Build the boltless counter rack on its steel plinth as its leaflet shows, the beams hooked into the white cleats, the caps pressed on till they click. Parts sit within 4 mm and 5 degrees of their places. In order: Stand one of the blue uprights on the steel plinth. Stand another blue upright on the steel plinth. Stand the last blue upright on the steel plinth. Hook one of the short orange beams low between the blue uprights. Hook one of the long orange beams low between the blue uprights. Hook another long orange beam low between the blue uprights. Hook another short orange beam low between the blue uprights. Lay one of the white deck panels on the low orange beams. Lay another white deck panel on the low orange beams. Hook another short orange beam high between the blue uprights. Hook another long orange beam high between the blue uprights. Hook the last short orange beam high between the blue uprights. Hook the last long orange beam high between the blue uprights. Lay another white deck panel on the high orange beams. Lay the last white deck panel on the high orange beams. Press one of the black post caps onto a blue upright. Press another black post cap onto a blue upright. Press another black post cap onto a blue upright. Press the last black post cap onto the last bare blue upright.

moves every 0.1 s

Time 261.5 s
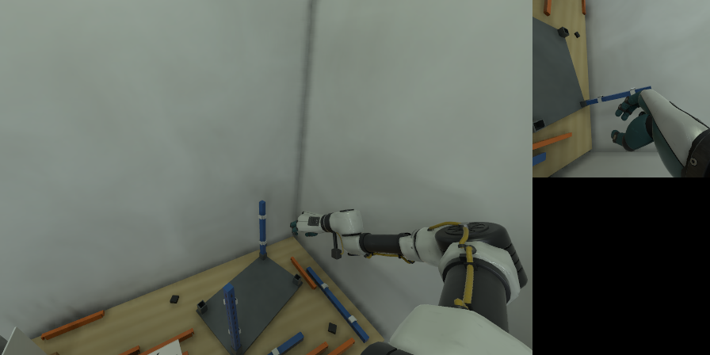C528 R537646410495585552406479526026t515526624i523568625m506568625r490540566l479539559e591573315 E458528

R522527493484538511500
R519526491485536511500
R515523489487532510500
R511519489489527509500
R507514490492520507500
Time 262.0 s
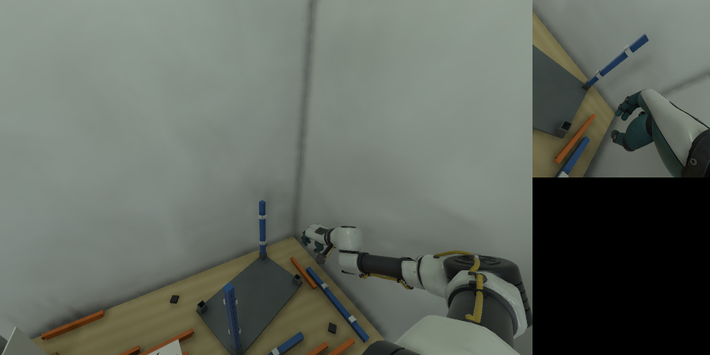C528 R546659406502595530440477577026t515526624i523568625m506568625r490540566l479539559e593584309 E458528

R504508493495513504500
hold
hold
R499497499500500500500
hold
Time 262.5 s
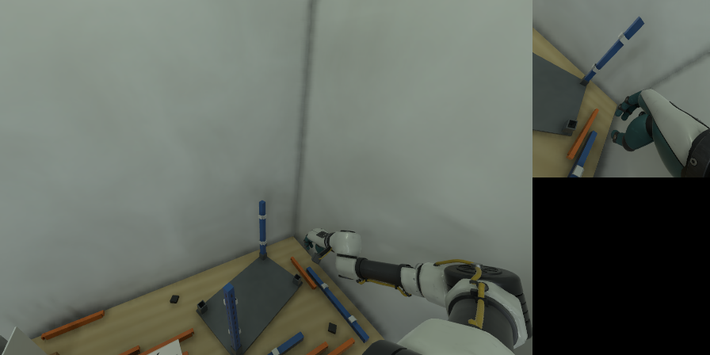C528 R547662404502597525450479584026t515526624i523568625m506568625r490540566l479539559e593587307 E458528

hold
R503500498499504501500
R506504498498508501500
R510508497496513502500
R512510496495516503500
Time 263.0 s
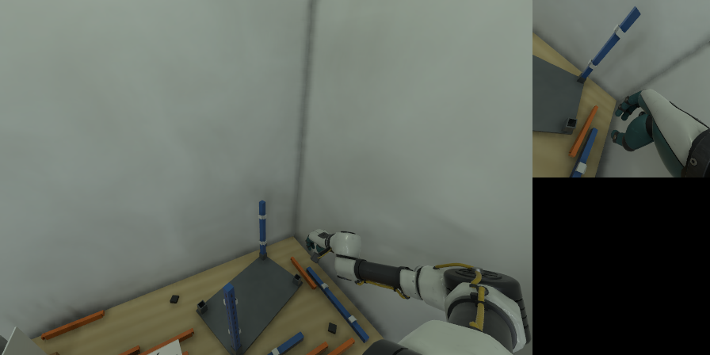C528 R549664404502597522458480589026t515526624i523568625m506568625r490540566l479539559e593590306 E458528

R514511496495519504500
R513511496496520504500
R512512495496521504500
R512513493495520503500
R511513493495520503500
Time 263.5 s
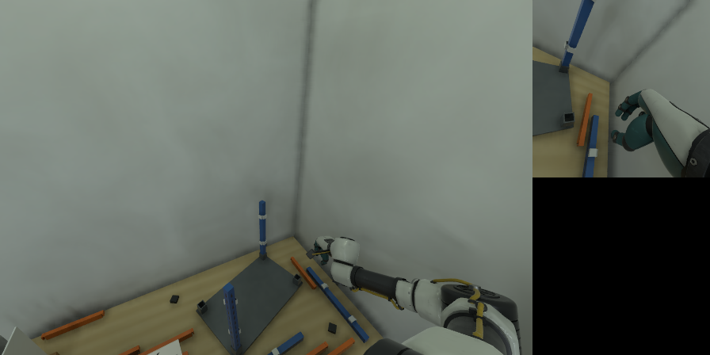C528 R556671402501599514491486599026t515526624i523568625m506568625r490540566l479539559e591597303 E458528

R510512492496520503500
R509513491496520504500
R508513491496520504500
R507513490496520503500
R505513489497521503500
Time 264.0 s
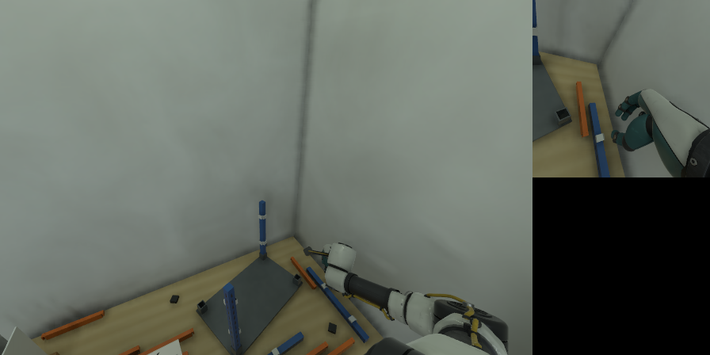C528 R560678398498600507525494597026t515526624i523568625m506568625r490540566l479539559e587605300 E458528

R505512489497520502500
R505512488497520502500
R506512488497520502500
R507513487497521502500
R508513488498521501500
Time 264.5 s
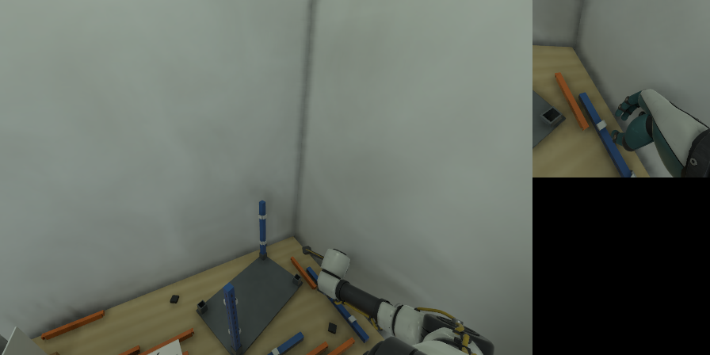C528 R563685392495600503556500583026t515526624i523568625m506568625r490540566l479539559e582612297 E458528

R508513487498521499500
R508513486498521498500
R508512485498521498500
R507511485498519498500
R506510486498517498500
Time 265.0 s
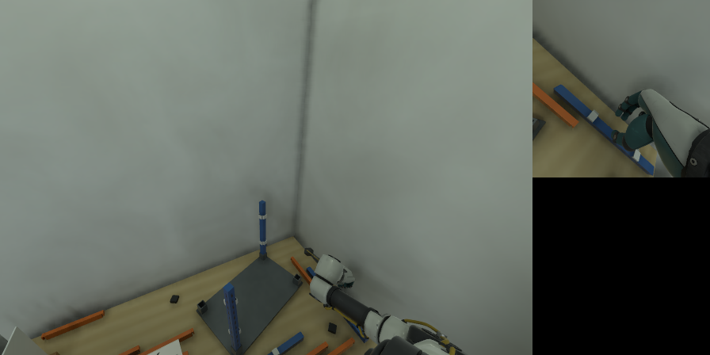C528 R568691386498600501581501559026t515526624i523568625m506568625r490540566l479539559e575619296 E458528

R504507488499514498500
R502504492499510498500
R500502495499506499500
R500500498
hold
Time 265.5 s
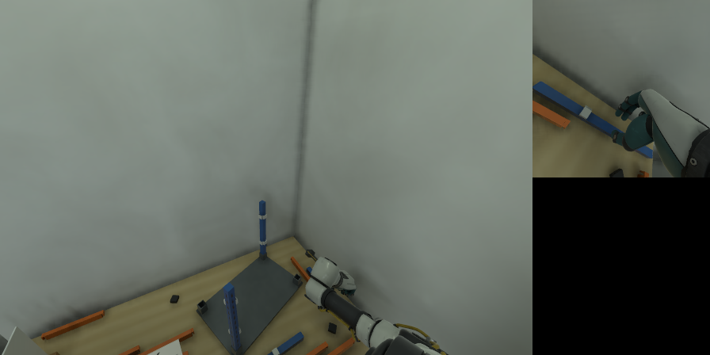C528 R569694382500600500589501546026t515526624i523568625m506568625r490540566l479539559e571622296 E458528

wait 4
R499499500
R498499501
hold
hold
hold
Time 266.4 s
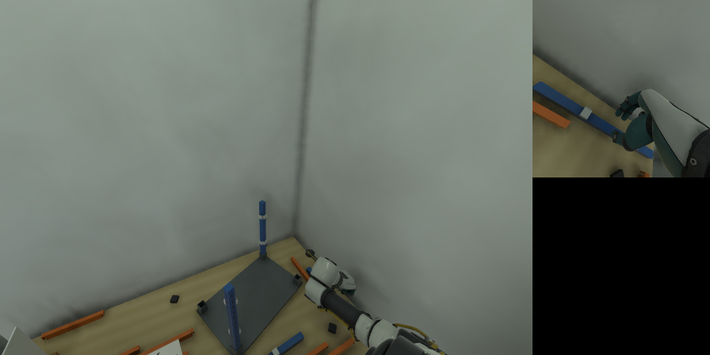C528 R569694382500600499589500546026t515526624i523568625m506568625r490540566l479539559e571622296 E458528

R499507499
R499516500
R498522500
R498520500
R498517499
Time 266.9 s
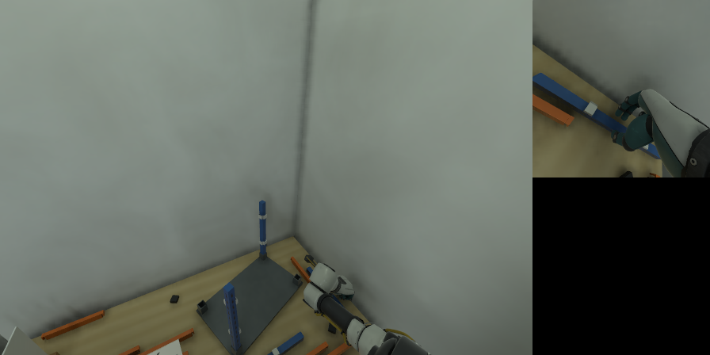C528 R569703382500600499589501546026t515526624i523568625m506568625r490540566l479539559e565626296 E458528

R500513499501500499500
R499512500
R500510499
R499506499
hold
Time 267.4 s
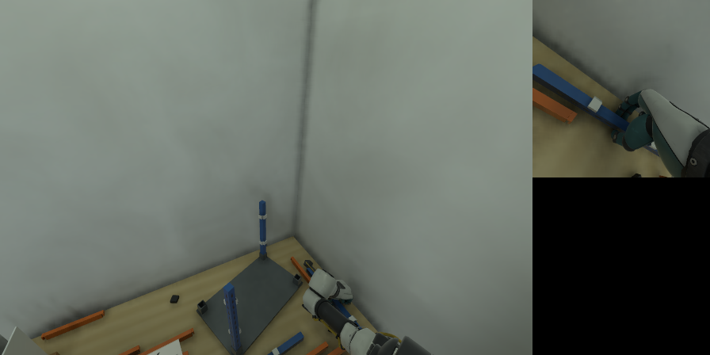C528 R569708382500600500589500546026t515526624i523568625m506568625r490540566l479539559e560628296 E458528

R499499500
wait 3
Rt501504500i500495500m500496500
hold
Ri500494500m500495500
Rt500503500i500494500m500495500
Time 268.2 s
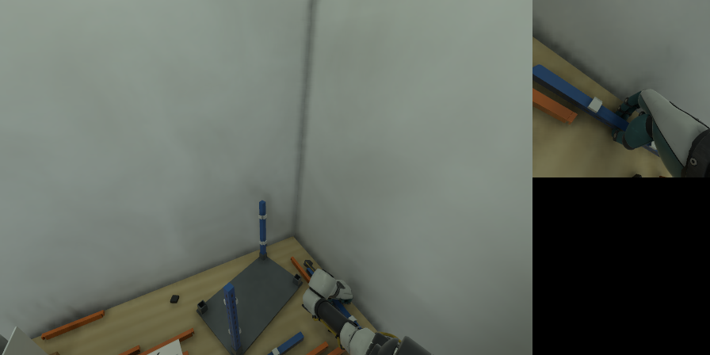C528 R569708383500600500589500546020t515529624i523564626m506564625r490540566l479539559e559628297 E458528

Rt500499500i500494500m500495500
Rt500499500i500498499m501500500
Rt501508498i499496498m500497498r500500499l500500499
Rt502518495i499493497m500495497r500500497l501500497
Rt502523493i499490497m499491496
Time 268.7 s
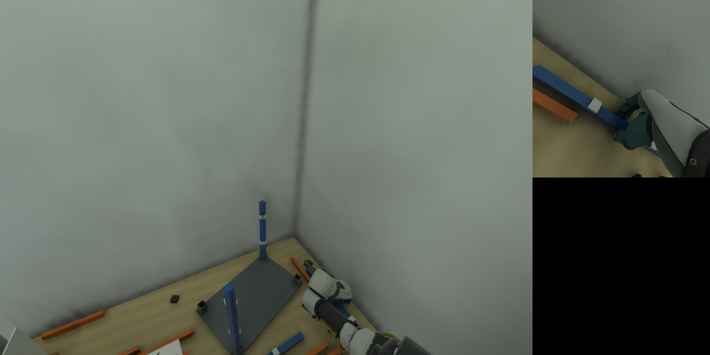C528 R569708383500600500589500546016t515530624i523561625m506561625r490540565l478539558e559628297 E458528

Rt502521493r500500497l501501497
Ri498489496r500500497l501501497
Rm500491496
Rr500500497l500500498
hold
Rr500501497l500500498
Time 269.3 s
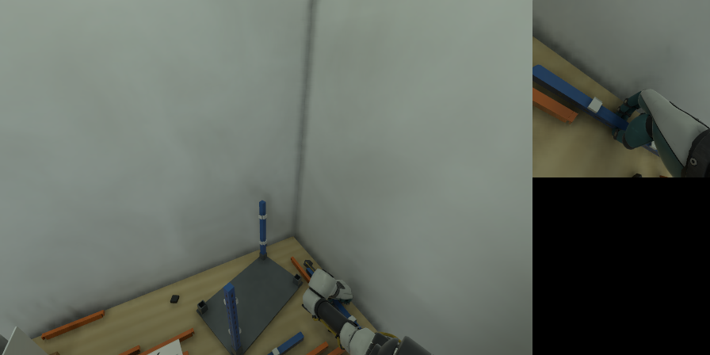C528 R569708383500600500589500546015t515531624i524560625m507561625r490540559l479540553e559628297 E458528

Rl501498501
hold
hold
hold
Rl501500500
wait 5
R500491499
R500483499
R500473500
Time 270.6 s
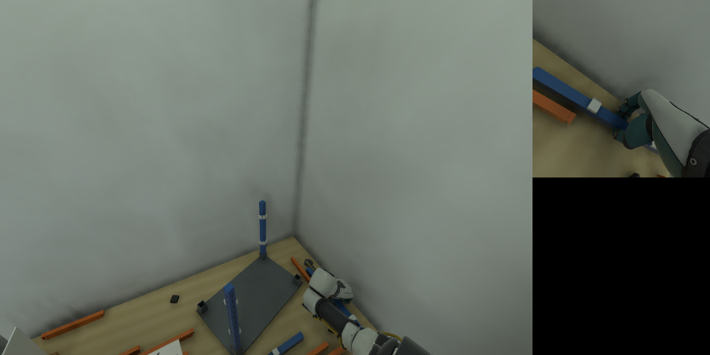C528 R569706382500600500589500546015t515531624i524560625m507561625r490541558l479538554e562627296 E458528

R499469500
R499471499
R498476499
R499485499
R499491500
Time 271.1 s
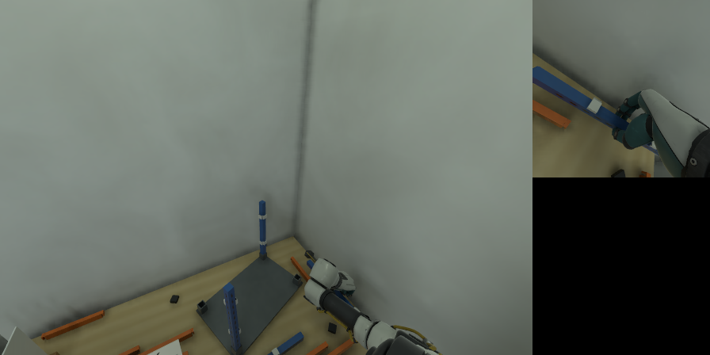C528 R569695382500600500589499546015t515531624i524560625m507561625r490541558l479538554e570623296 E458528

R499497500
hold
hold
hold
R495494501500496498500
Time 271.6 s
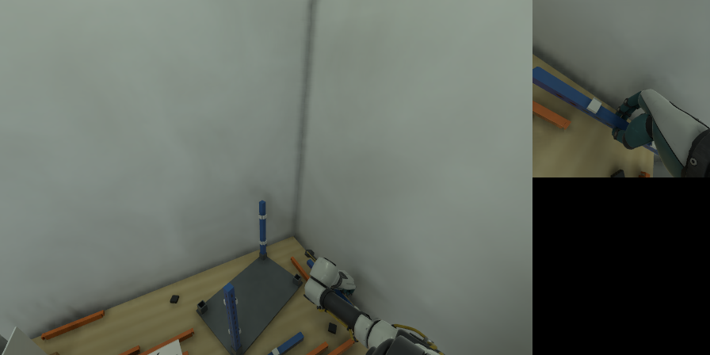C528 R569694382500600500589500546015t515531624i524560625m507561625r490541558l479538554e570623296 E458528

R490489503500492496500
R484484506500487493500
R481481508500485491500
R478478509500484489500
R477475508500483488500
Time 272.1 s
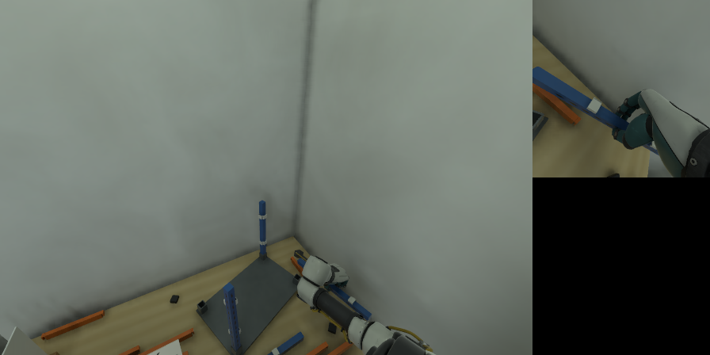C528 R563688386512599501577490563015t515531624i524560625m507561625r490541558l479538554e567625295 E458528

R477473507501483487500
R478471507501483486500
R477470507502484486500
R478469506502485485500
R480468505502486485500
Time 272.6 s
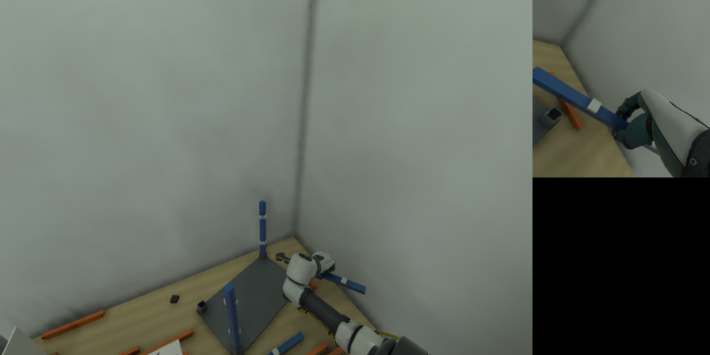C528 R554676389531595508556475579015t515531624i524560625m507561625r490541558l479538554e562628294 E458528

R482468505502486484500
R485469505502487484500
R487472505502487484500
R489474505502487483500
R490476505502488483500
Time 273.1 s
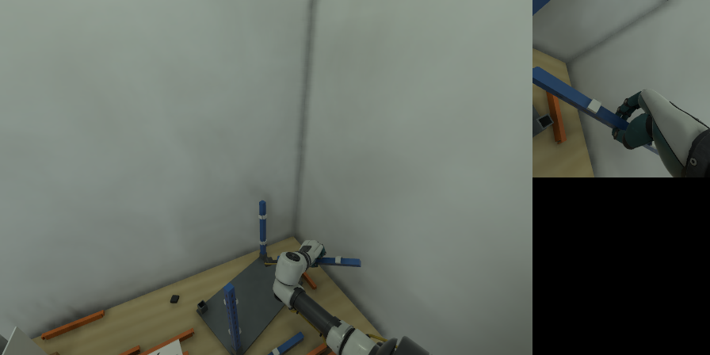C528 R547661393554582521525461588015t515531624i524560625m507561625r490541558l479538554e559630293 E458528

R491479505502488483500
R492481505502488483500
R493483505501488483500
R493485505501488483500
R493488505500488483500
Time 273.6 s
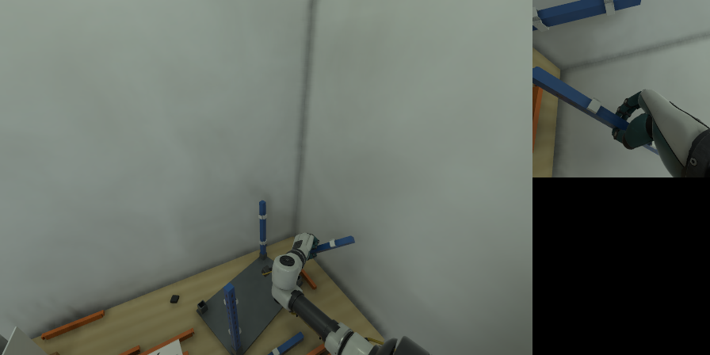C528 R544652396569563535495456589015t515531624i524560625m507561625r490541558l479538554e558631292 E458528

R493490504500488482500
R493492504500488482500
R493493504500488482500
R493495504499488483500
R492496504499488483500
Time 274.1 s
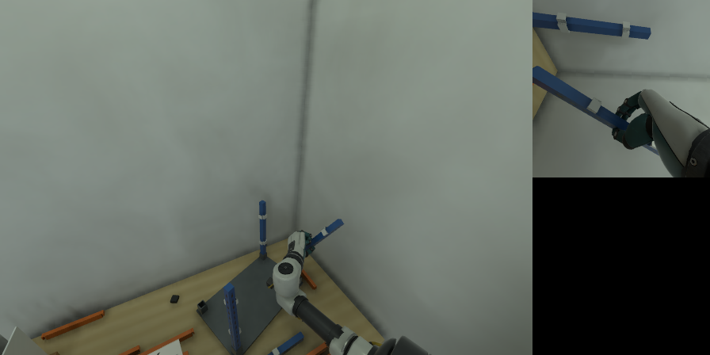C528 R541648399577541549465462586015t515531624i524560625m507561625r490541558l479538554e560630290 E458528

R492498503498488483500
R491499503498489482500
R491500502498489482500
R490501501499489483500
R490502500498488483500
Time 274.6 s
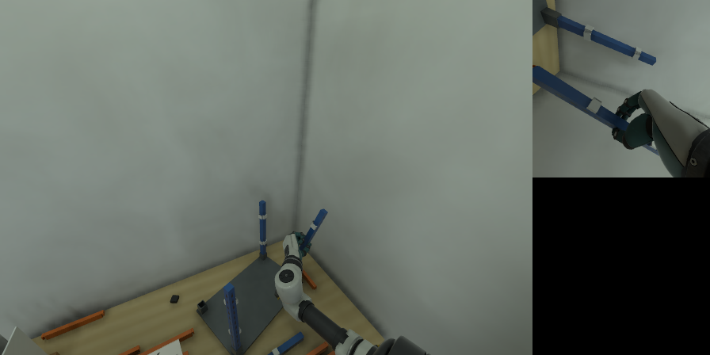C528 R537647401575521562441478578015t515531624i524560625m507561625r490541558l479538554e562630289 E458528

R490503500498489482500
R490504500498490483500
R491505500499491485500
R493509499499493490500
R496513499499496494500
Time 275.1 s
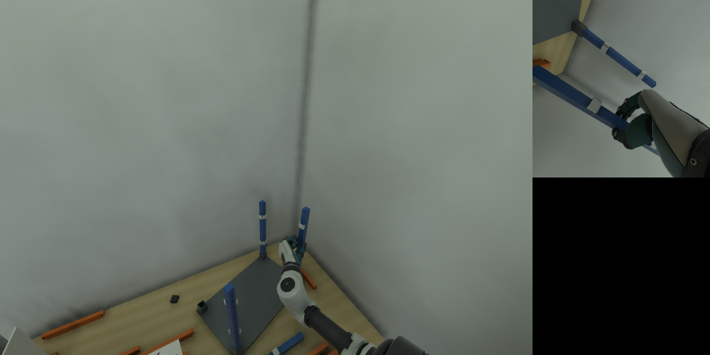C528 R533650402568504574426498568015t515531624i524560625m507561625r490541558l479538554e564630288 E458528

R498510499
hold
hold
hold
R499501499501500500500
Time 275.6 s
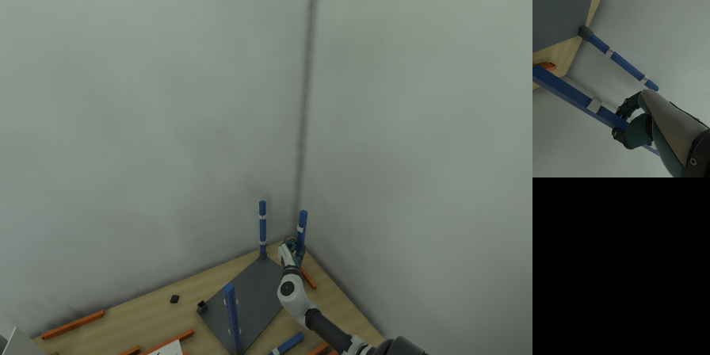C528 R533653402567503574426499567015t515531624i524560625m507561625r490541558l479538554e563630288 E458528

R500504500502500499500
R500504500
hold
R499499499
hold
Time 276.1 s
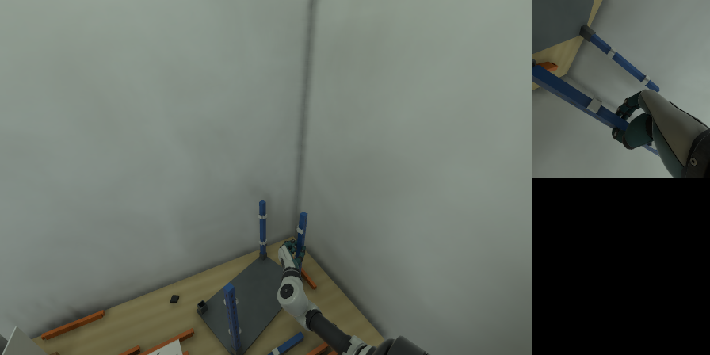C528 R533655402567501574426499567015t515531624i524560625m507561625r490541558l479538554e562630288 E458528

hold
hold
R499501499
R500504500
R500505500
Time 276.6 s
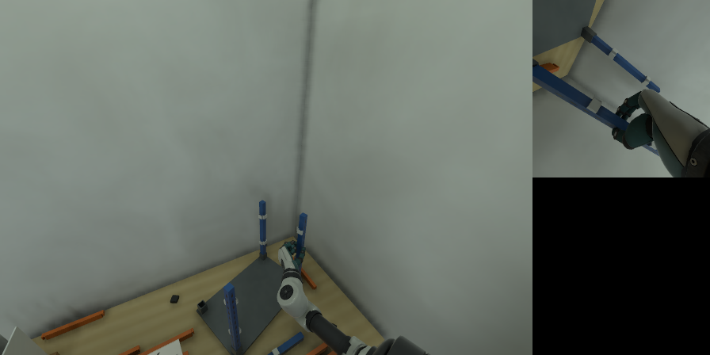C528 R533656402567501574426499567015t515531624i524560625m507561625r490541558l479538554e562631288 E458528

R500504500
R499503499
hold
hold
hold
R500497499500500500500
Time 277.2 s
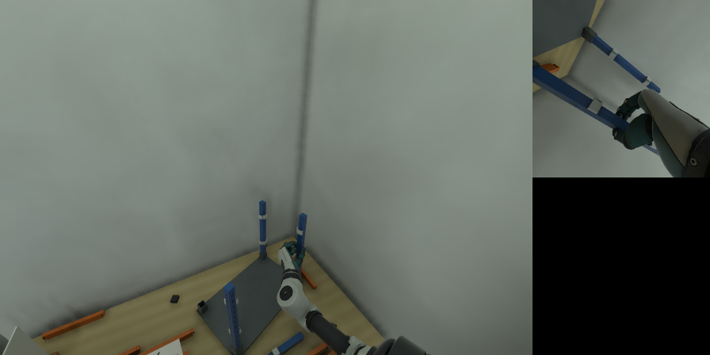C528 R533657403567501574426498567015t514531624i523560625m507561625r490541558l479538554e561631289 E458528

R500493499501500500500
R499492499
R499494500501500499500
R499497499
hold
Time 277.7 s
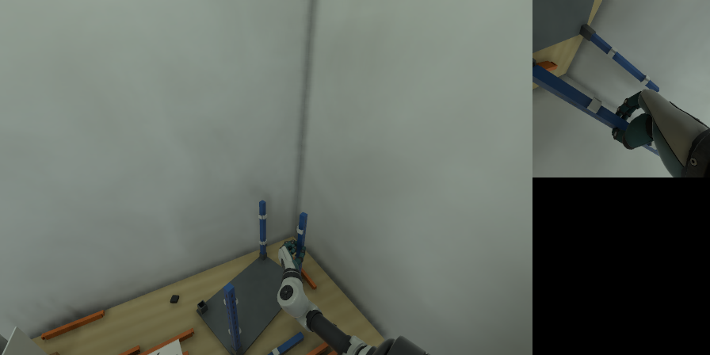C528 R533655402567500574426498567015t515531624i524560625m507561625r490541558l479538554e562630288 E458528

hold
R499500499
R499502499
R499504499
R499504500
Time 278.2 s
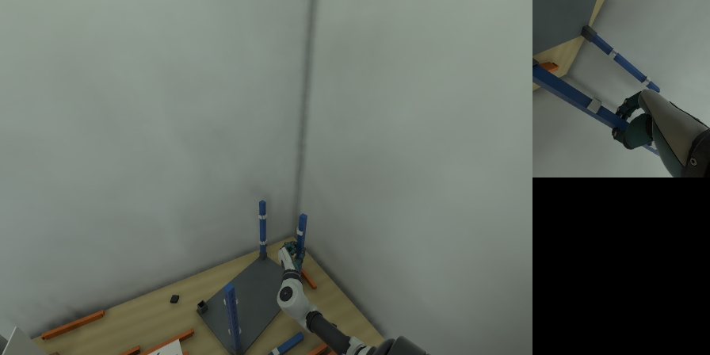C528 R533657402567500574426498567015t515531624i524560625m507561625r490541558l479538554e561631288 E458528

hold
hold
R500498499
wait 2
R499498499
hold
R499503499
R499510499
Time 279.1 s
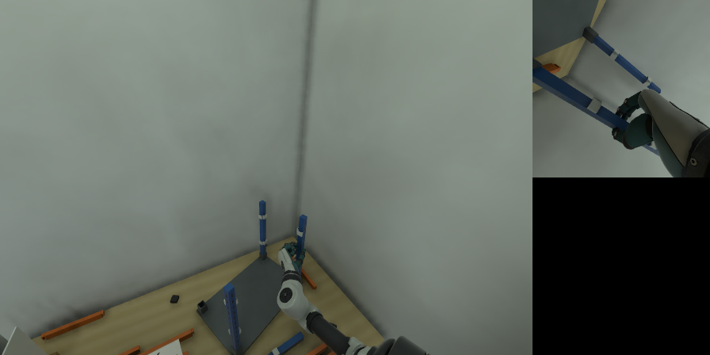C528 R533659402567500574426498567015t515531624i524560625m507561625r490541558l479538554e561631288 E458528

R499517499
R499518500
R499514500
R499507500
hold
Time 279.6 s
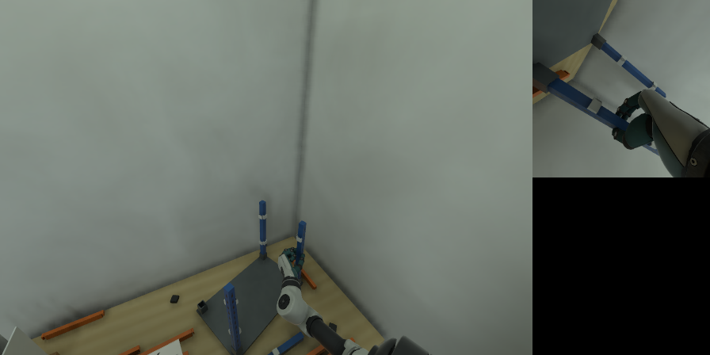C528 R533665402567499574426498567015t515531624i524560625m507561625r490541558l479538554e557632289 E458528

R499499499499500500500
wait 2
R500499499
Rt502515495i499492497m499493497l500500501
Rt501505499i500497499m500498499l500500501
Rt500499500i500501500m500501500l501500500
Rt500497500i500503500m500503500l501500500
Rt500495500i500505500m500505500
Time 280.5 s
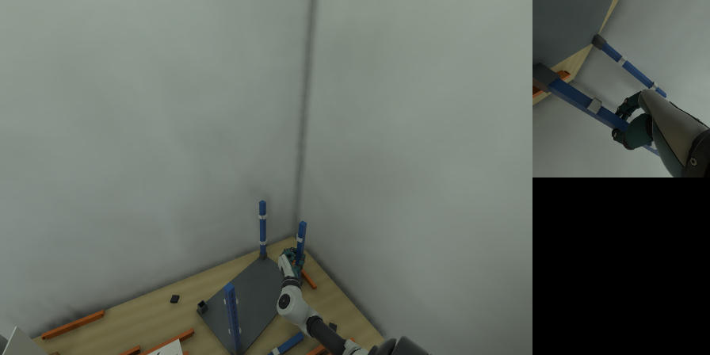C528 R533665402567500574426499567019t515529624i524562625m507563625r490541558l479538554e557632289 E458528

Rt500488500i500513500m500513500r500500503l500500502
Rt500491500i500511500m500510500r500500504l500500503
Rt500495500i500507500r500499503
Rr500500502
Rr500500502l500501501
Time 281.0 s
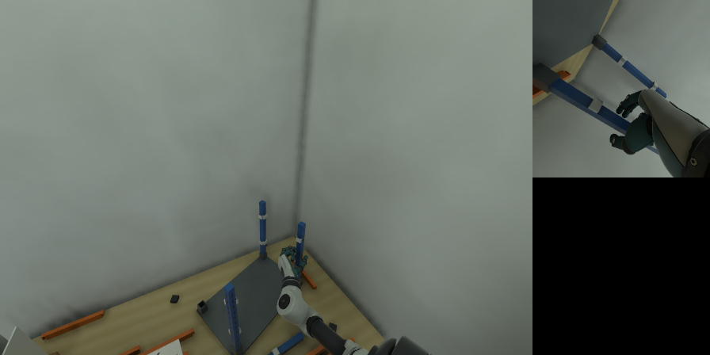C528 R533666402567500574426499567040t514519624i524574625m507574625r490540561l479538557e557632289 E458528

R498498498r500500502
R493498493r500500502l500501501
R487499486r500500502l500500501
R484499483r500500502l500500501
R486499484r500500502l500500501
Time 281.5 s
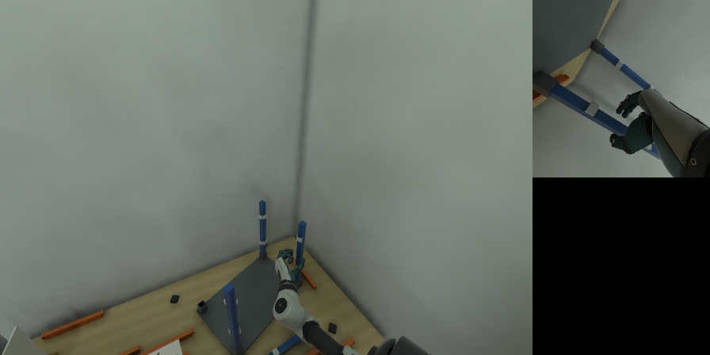C528 R529666398567500574426499567040t514519624i524574625m507574625r490540565l478538559e556634286 E458528

R492498491
R496498496
hold
hold
R500499497498500503500t501505500i500495500m500496500
